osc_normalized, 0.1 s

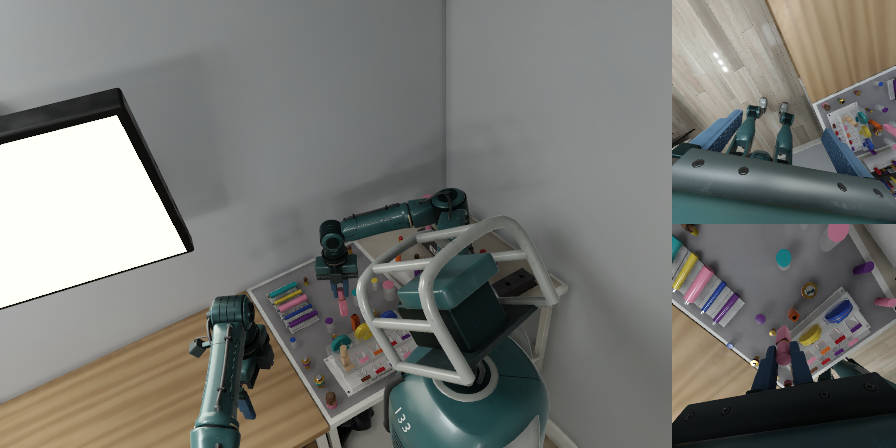R 359 -483 185, 1 1 -100, -99 -16 -1, 18. L 415 -38 385, 0 0 -100, 0 -100 0, 110. Base. Camera 40 519 1253, 23 -75 -62, -97 -19 -13

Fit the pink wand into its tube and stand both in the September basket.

[-0.038, 0.067, 0.011, -0.002, -0.002, 0.297, 0.74, 0.000, 0.000, 0.000, 0.000, 0.000, 0.000, -1.00, 0.000, 0.000, 0.000]
